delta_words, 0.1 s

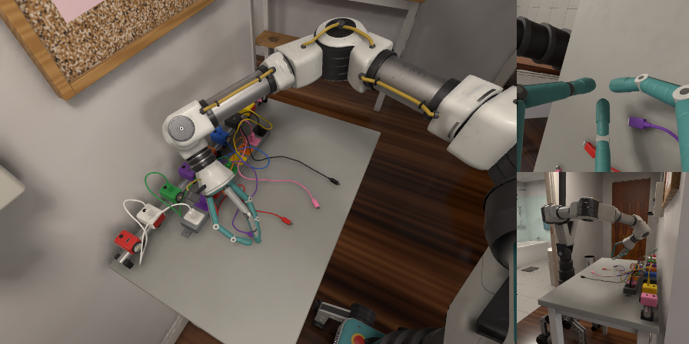R -35 615 288, 50 69 -53, -48 73 50, 17, tips 0 -16 199, 13 8 198, -12 7 199. Base. Camera 681, -3 79 62, 100 4 0

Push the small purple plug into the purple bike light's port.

R left 5 down 13 away 20 tipaway 1 ccw 11 tipleft 1 open 1t500499501i502501501m498501501 B500500500
